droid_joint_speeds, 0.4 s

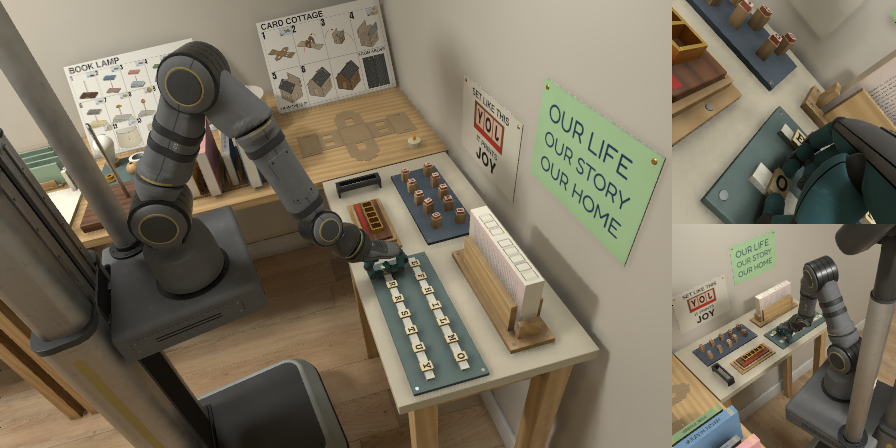R joints 11 25 -18 135 137 25 -148, 424 -140 10, 5 -1 -100, 98 -17 5, 8, tips 14 24 90, 15 52 90, 5 37 59. Torso joints 524. Base. Camera 183 -730 713, 19 74 -65, 92 -37 -15

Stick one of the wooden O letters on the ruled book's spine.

[0.06, -0.20, 0.06, 0.02, -0.22, -0.15, 0.18, 1.00, -0.001, 0.003, 0.000, 0.000, -0.004, 0.000, 0.000, 0.000, -0.006, 0.000, 0.000, 0.000, 0.000]
